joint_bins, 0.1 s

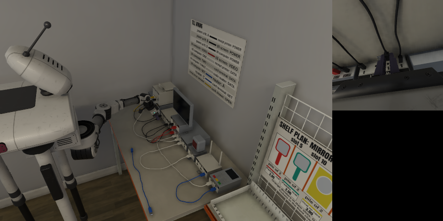R joints -72 84 98 50 -102 -57 26, 792 497 835, 43 0 -90, -1 100 0, 12. Torso joints 661. Base. Camera 280 -862 1850, 33 77 -55, 92 -39 0

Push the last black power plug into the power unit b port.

128 128 128 128 128 128 128 0 128 128 128 128
